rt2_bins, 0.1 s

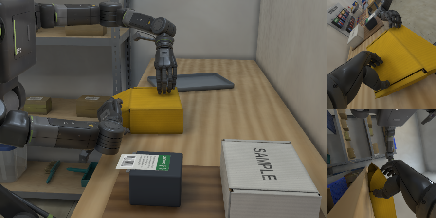R 416 -143 867, 35 83 -44, -58 56 59, 63, tips 15 9 125, 22 88 126, 4 85 125, -13 86 121, -27 88 109. L 536 71 918, 0 -1 -100, -7 100 -1, 61, tips 15 -8 124, 21 -85 126, 4 -84 125, -12 -86 122, -28 -88 109. Base. Camera 590 -1313 1302, -3 95 -32, 100 3 1

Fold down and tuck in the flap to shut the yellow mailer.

0 130 127 128 125 114 123 127 128 128 128 128 126 128 128 128 128 128 128 128 128 128 128 128 128 128 128 128 128 92 128 128 128 128 128 128 128 128 128 128 128 128 128 128 128 128 128 128
